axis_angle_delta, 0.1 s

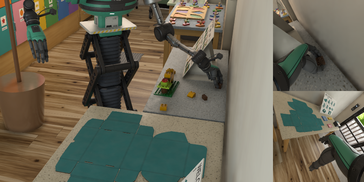R 330 -461 266, 0 0 -100, 100 0 0, 96, tips 15 -12 123, 21 106 124, 4 106 125, -13 107 122, -28 104 102. L 478 436 18, 34 24 -91, 59 -80 1, 36, tips 15 -21 125, 23 -71 126, 7 -73 125, -10 -40 66, -22 -39 60. Base. Camera 1891 -764 843, -81 40 -44, 44 90 2

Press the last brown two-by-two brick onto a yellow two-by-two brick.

right position: 0.0 0.0 0.0
left position: 0.0 -0.1 -0.2; rotation: -0.98 0.09 -0.17 0.2; gripper: 2.9; thumb: 0.0 -0.4 0.0; index: 0.0 0.5 0.0; middle: 0.0 0.5 0.0; ring: 0.0 0.0 0.0; little: 0.0 0.0 0.0
base: 0.0 0.0 0.0
